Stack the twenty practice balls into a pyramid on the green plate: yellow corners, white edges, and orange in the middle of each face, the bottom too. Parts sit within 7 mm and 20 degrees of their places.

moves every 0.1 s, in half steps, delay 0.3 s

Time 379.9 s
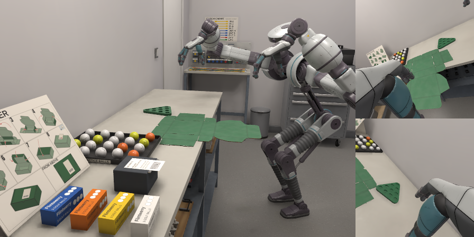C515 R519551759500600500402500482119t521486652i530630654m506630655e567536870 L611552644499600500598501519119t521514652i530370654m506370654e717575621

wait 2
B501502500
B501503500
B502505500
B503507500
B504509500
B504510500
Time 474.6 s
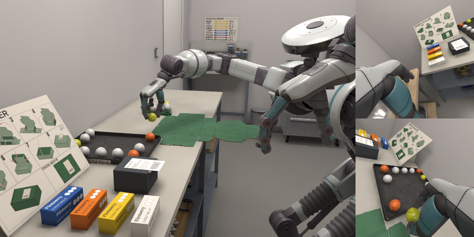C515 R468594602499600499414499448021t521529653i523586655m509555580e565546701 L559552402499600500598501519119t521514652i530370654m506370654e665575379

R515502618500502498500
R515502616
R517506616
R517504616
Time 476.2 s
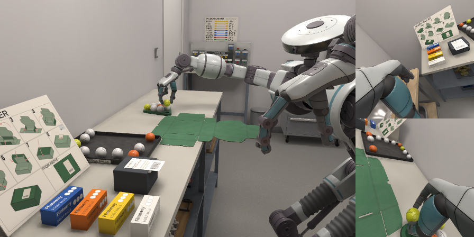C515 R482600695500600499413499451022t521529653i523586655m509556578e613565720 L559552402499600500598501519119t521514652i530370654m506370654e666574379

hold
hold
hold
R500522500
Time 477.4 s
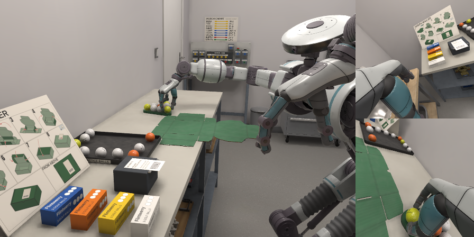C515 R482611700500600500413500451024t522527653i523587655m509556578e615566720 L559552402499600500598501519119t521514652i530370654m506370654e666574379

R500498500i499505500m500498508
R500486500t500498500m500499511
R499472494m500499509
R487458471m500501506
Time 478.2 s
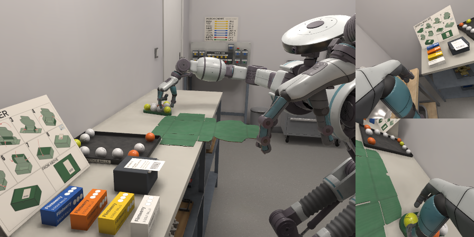C515 R481605697499600500412499452031t521522653i522593655m509554591e614565720 L560552402499600500598501519119t521514652i530370654m506370654e666574379

R450482391500504500500
R452486393500504502500
R452488393e432472479 Le498502500
R450490393500504500500e428470473
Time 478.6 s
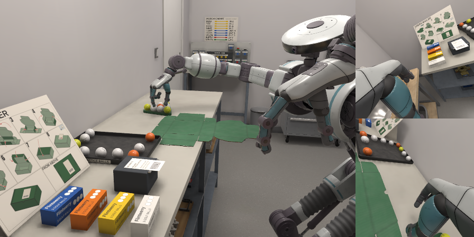C515 R471599677501600500411501454032t521522653i522594655m509555593e603561718 L559552402499600500598501519119t521514652i530370654m506370654e666574379

R450490391e426468471
R452496391500504500500e425472467
R450494391e425468463
R450496391500504502500e424470459
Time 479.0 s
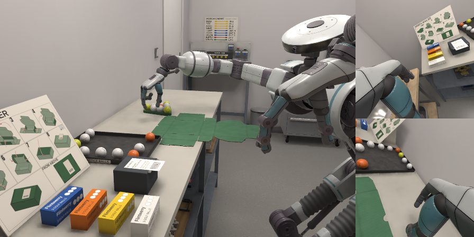C515 R461597656501600500410501456032t521522653i522594655m509555593e589555714 L560552402499600500598501519119t521514652i530370654m506370654e665574379

R450496391e424472455
R450496391500504502500e421476448
R450498393e423474445
R452500391500504502500e421474438
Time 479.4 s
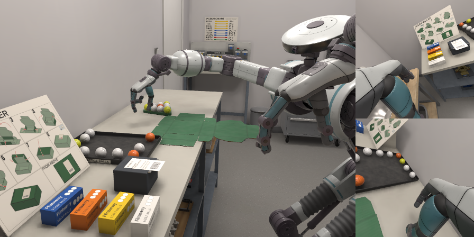C515 R451596634501600500409501458032t521522653i522594655m509555593e573549706 L559552402499600500598501519119t521514652i530370654m506370654e665574379

R452500391e424476435
R450500391500504502500e424476429
R450502393e429482427
R450502391500504502500e431484423
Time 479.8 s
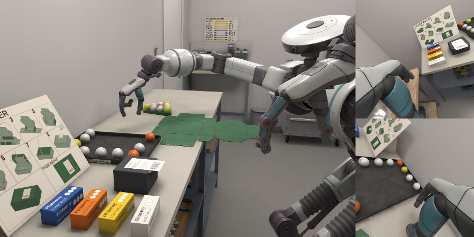C515 R441595612500600500408501461032t521522653i522594655m509555593e557544695 L559552402499600500598501519119t521514652i530370654m506370654e665574379

R450506393e431486417
R450506391500504500500e434488411
R450506393e436494408
R450506391500504502500e441492404
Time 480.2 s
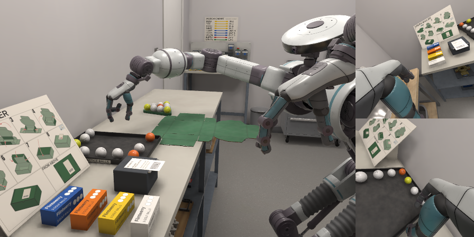C515 R431596590500600500407500463032t521522653i522594655m509555593e542539679 L559552402499600500598501519119t521514652i530370654m506370654e665574379

R450508393e445498402
R450510393500504502500e449502399
R450514393500504502500e454506395
R451516397500504502500e458508394
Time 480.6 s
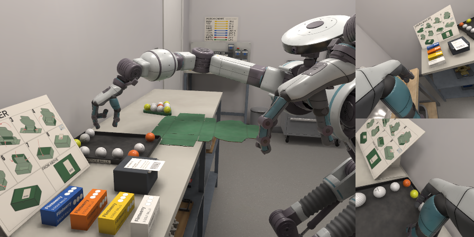C515 R420597568501600500406501465032t521522653i522594655m509555593e528537660 L559552402499600500598501519119t521514652i530370654m506370654e665574379

R457522406500504502500e463514400
R465524426e475516421
R476524452e483516446
R488518479500502504500e490508473
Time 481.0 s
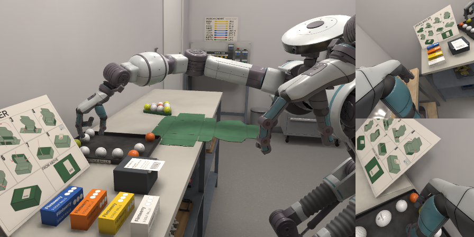C515 R411600547501600500406501467032t521522653i522594655m509555593e518538639 L559553402499600500598501519119t521514652i530370654m506370654e665575379

hold
hold
R500500502500500500500
hold
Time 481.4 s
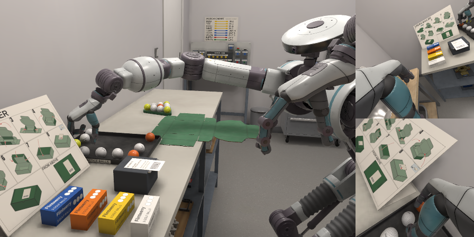C515 R406604538500600500405500469032t521522653i522594655m509555593e514541626 L559553401499600500598501519119t521514652i530370654m506370654e665575379

hold
R502526498
R502548496t500502500i500496500
R502552498t500505500i501493500
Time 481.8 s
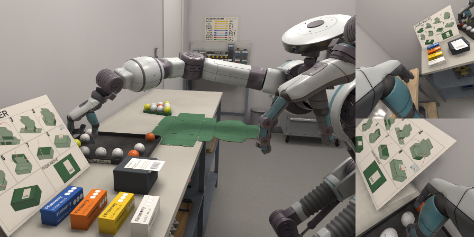C515 R406604538500600500405500469032t521522653i522594655m509555593e514541626 L559553402499600500598501519119t521514652i530370654m506370654e665575379

R498530498t500508500i501490500
R500512500t500510500
Rt500501500i500498499
Rt500502499i501494498m500500499
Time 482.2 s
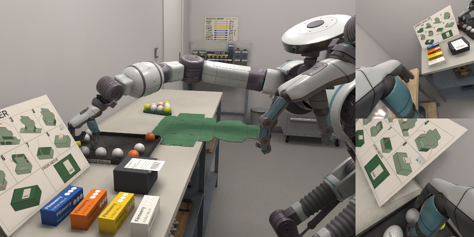C515 R406612537500600500405500469026t522525653i522589655m509555593e514544626 L559553402499600500598501519119t521514652i530370654m506370654e665575379

R500500500t500506498i501490497m500500496
R500486500t501510498i501488498
R502470504t501511498i501490498m500500496e504482504
R510452527500502500500m500500496e510468525
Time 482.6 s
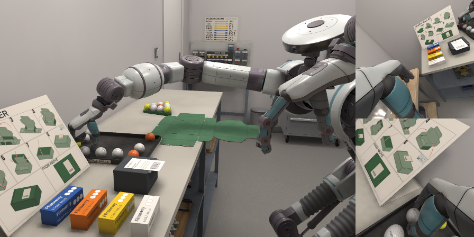C515 R407613537500600500405500469024t521526653i523585654m509555592e514545626 L560552402499600500598501519119t521514652i530370654m506370654e665575379

R521446554500506500500m500500496
R530448583500510500500m500500496
R537458602498512498500e535470594
R538470612500514498500m500500496
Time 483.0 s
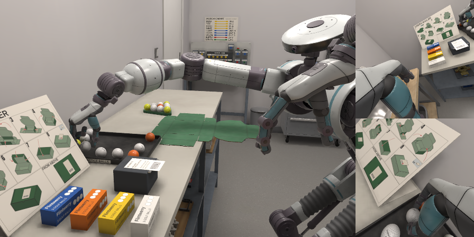C515 R408606540500600500405500470023t521527653i523584654m509555586e514542628 L559553401499600500598501519119t521514652i530370654m506370654e665575379

R540476612500514498500
R540480610500514498500m500500496e547486593
R540482612500514498500e552490591
R541486614500514498500e554492587
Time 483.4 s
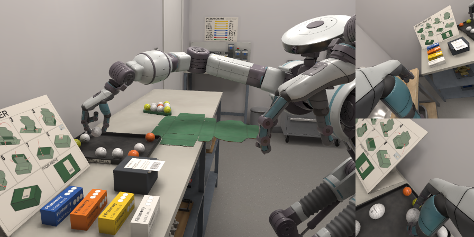C515 R415598561499600500402499478023t521527653i523585654m509555582e521536646 L559552402499600500598501519119t521514652i530370654m506370654e665575379

R541490614500514498500e556500586
R540488612500514498500e559502582
R540490612502514498500e559504576
R542492612500514498500e561510574
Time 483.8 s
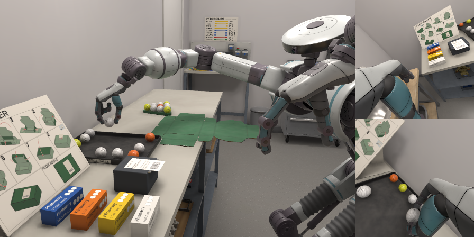C515 R423595583499600499401499488023t521527653i523585654m509555579e532534665 L560553402499600501598501519119t521514652i530370654m506370654e665575379

R541492614500514498500e565510572
R539492614500514498500
R540492612502514498500
R540494612502514498500
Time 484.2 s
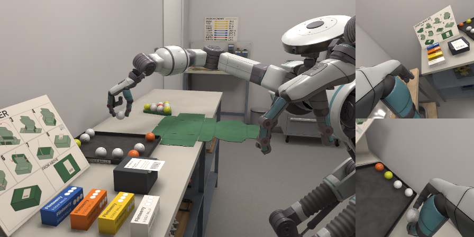C515 R432593605500600499400500498023t521527653i523585654m509555579e544535681 L559553401499600500598501519119t521514652i530370654m506370654e665575379

R540494612500514498500
R540496612500514498500
R540496612500514500500
R540496612502514500500
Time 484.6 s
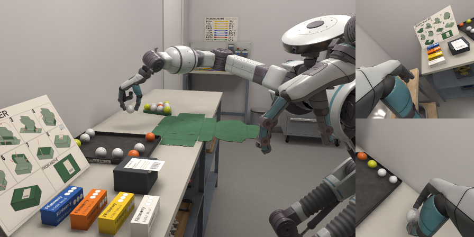C515 R440592628500600500400500507023t521527653i523585654m509555579e558539694 L559553402499600500598501519119t521514652i530370654m506370654e665575379

R542496612502514498500
R542498612500514498500
R540498612500516500500
R539500614500516500500
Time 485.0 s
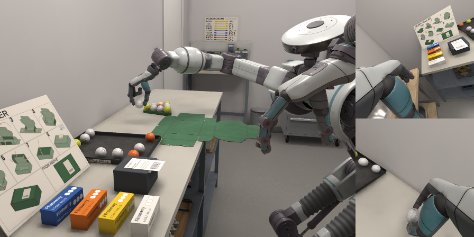C515 R448591651500600500401500517023t521527653i523585654m509555579e572546705 L559552402499600500598501519119t521514652i530370654m506370654e665575379

R539498614500514498500
R539498614502514498500
R540500612502514500500
R540500610502514500500
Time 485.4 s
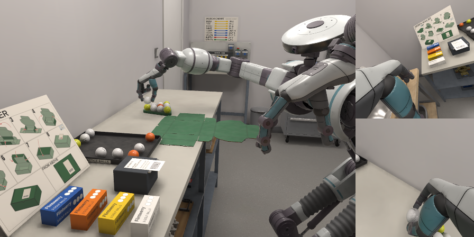C515 R457591674500600499404500527023t521527653i523585654m509555579e586553712 L559552402499600500598501519119t521514652i530370654m506370654e665575379

R542502612500514500500
R540502612500514498500
R540502612500514498500
R538502606502514500500
